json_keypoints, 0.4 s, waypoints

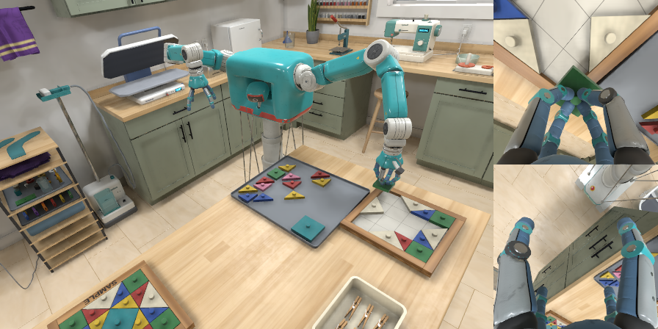R 417 -40 297, 0 0 -100, 0 100 0, 126, tips 0 -73 123, 72 0 123, 0 72 123, -72 0 123. L 219 719 84, 0 -1 -100, 100 -10 0, 10, tips 0 12 123, 12 0 123, 0 -11 123, -12 0 123. Base. Camera 1126 976 766, -56 -61 -56, -69 72 -10
{"right": {"points": [417.3, -39.9, 416.9, 416.9, -112.8, 296.9, 417.2, 33.3, 297.0], "thumb": [0.0, -72.6, 123.2], "index": [72.4, 0.0, 123.3], "middle": [0.0, 72.4, 123.3], "ring": [-72.4, 0.0, 123.3]}, "left": {"points": [218.8, 721.0, 203.5, 233.9, 718.0, 83.6, 203.9, 720.9, 83.5], "thumb": [0.0, 12.2, 122.7], "index": [12.0, 0.0, 122.6], "middle": [0.0, -11.3, 123.1], "ring": [-11.6, 0.0, 122.7]}, "base": [0.0, 0.0, 0.000]}

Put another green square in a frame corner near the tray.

{"right": {"points": [417.3, -39.8, 416.9, 417.0, -112.9, 296.9, 417.3, 33.2, 296.9]}, "left": {"points": [216.1, 745.7, 183.9, 226.3, 743.2, 64.0, 206.4, 745.3, 63.9], "thumb": [0.0, 5.9, 119.8], "index": [4.3, 0.0, 119.0], "middle": [0.0, -1.8, 118.3], "ring": [-2.8, 0.0, 118.2]}}
